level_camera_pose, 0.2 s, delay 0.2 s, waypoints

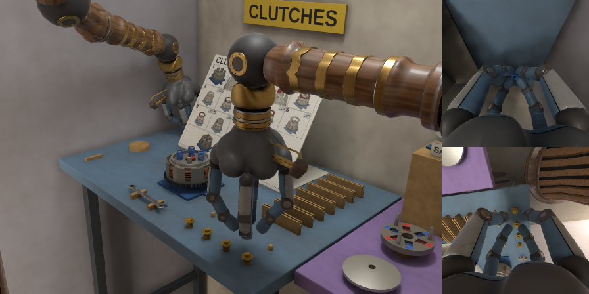R 53 399 659, 0 100 0, -99 0 16, 27, tips 0 -23 179, 23 0 178, 0 23 179, -23 0 179. L -95 464 1386, 24 94 25, -97 24 1, 15, tips 0 17 179, 17 0 179, 0 -18 178, -17 0 179. Base. Camera 1307, 0 36 93, 100 -1 0
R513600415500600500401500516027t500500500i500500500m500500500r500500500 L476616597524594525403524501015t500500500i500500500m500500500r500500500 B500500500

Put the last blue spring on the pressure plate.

R513600415500600500401500516026m500500499 L476613596523594524403524501000t500489493i484500491m500515492r515500491
